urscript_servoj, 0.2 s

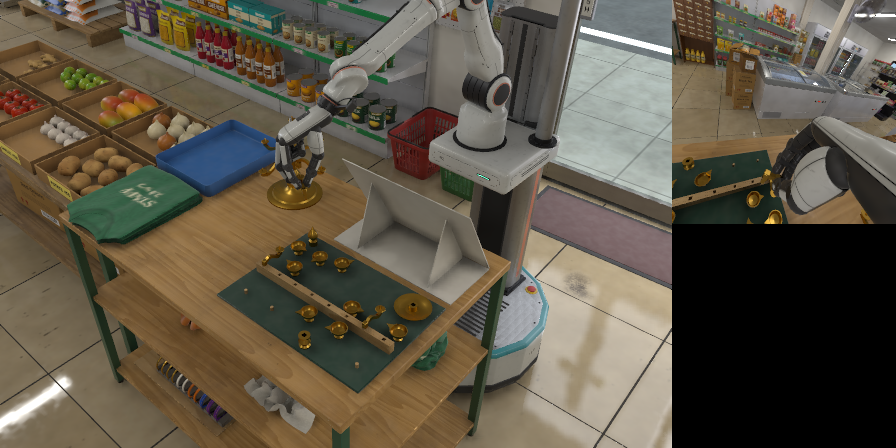R joints 9 17 99 -19 27 34, 752 -93 1114, 19 20 -96, 81 -58 4, 2, tips 22 53 175, 33 76 178, 9 76 177, -15 61 79, -31 60 72. Torso joints 579. Base. Camera 1680 959 2041, -56 -56 -61, -70 71 -1
servoj([0.1612, 0.2956, 1.7219, -0.3281, 0.4660, 0.5966])
rq_move(251)
set_thumb([0.022, 0.053, 0.175])
set_index([0.033, 0.076, 0.178])
set_middle([0.009, 0.076, 0.177])
set_ring([-0.015, 0.061, 0.079])
set_little([-0.031, 0.060, 0.072])
set_torso([0.579])
set_base([0.000, 0.000, 0.0000])

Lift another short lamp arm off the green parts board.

servoj([0.2425, 0.2783, 1.7322, 0.0069, 0.4609, 0.1565])
rq_move(255)
set_thumb([0.023, 0.073, 0.167])
set_index([0.031, 0.065, 0.173])
set_middle([0.008, 0.066, 0.173])
set_ring([-0.015, 0.062, 0.079])
set_base([0.000, 0.000, -0.0002])
